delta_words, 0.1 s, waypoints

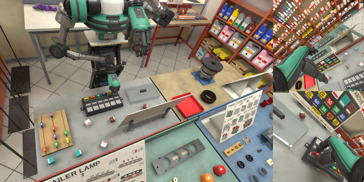R -7 800 694, -4 100 -1, 47 1 -88, 4, tips 15 35 124, 24 54 125, 7 54 125, -10 43 56, -22 42 51. L 43 317 528, 0 100 0, -46 0 89, 96, tips 15 12 123, 21 -106 124, 4 -106 125, -13 -107 122, -28 -104 102. Base. Camera 871, 14 74 66, 98 -19 0

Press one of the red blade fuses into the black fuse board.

R down 6 tipaway 0 close 4t501514495i498493497m499491495r500499501l501499501 L right 0 tipaway 0
